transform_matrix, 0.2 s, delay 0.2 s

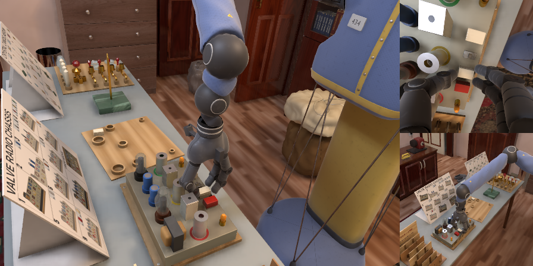R 764 111 86, -3 0 -100, -98 -18 3, 32, tips 0 -30 176, 15 26 178, -15 24 178. Base. Camera 1089 617 651, -42 -72 -55, -89 46 8
matrix: 0.181 -0.983 -0.031 0.764 -0.983 -0.181 -0.003 0.111 -0.002 0.031 -1.000 0.086; gripper: 0.032; thumb: 0.000 -0.030 0.176; index: 0.015 0.026 0.178; middle: -0.015 0.024 0.178
base: 0.000 0.000 0.000

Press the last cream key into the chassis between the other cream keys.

matrix: 0.181 -0.983 -0.032 0.764 -0.983 -0.181 -0.004 0.111 -0.002 0.032 -0.999 0.091; gripper: 0.034; index: 0.015 0.027 0.178; middle: -0.015 0.025 0.178
